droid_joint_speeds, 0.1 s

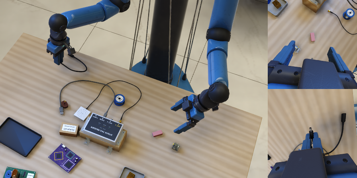R joints 39 -4 111 0 -101 75, 350 -437 85, 8 -7 -99, -91 40 -10, 9. L joints 3 15 89 34 -94 -73, 557 116 125, 15 -56 -82, -97 -25 -1, 94. Torso joints 749. Base. Camera 1398 35 1495, -57 -7 -82, -19 98 5

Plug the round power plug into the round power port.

[0.03, -0.06, 0.65, -0.02, -0.22, -0.04, 1.00, 0.00, 0.00, 0.00, 0.00, 0.00, 0.00, 0.00, 0.000, 0.000, 0.000, 0.00]
